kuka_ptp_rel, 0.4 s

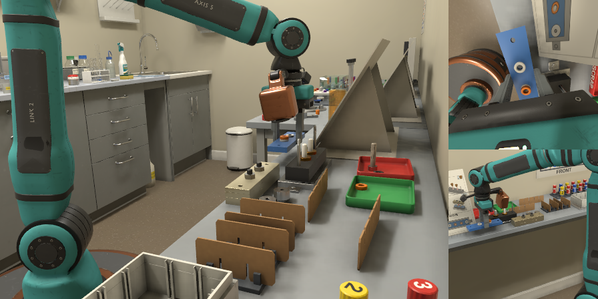R joints -53 -2 114 0 68 120, 393 444 49, 0 0 -100, 92 39 0, 43. Camera 952 -253 244, -73 65 -24, 67 74 -4

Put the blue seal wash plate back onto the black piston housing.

PTP_REL {A1 6.15, A2 -0.18, A3 -3.91, A4 0.03, A5 4.11, A6 -6.16}
GRIP(34.0)
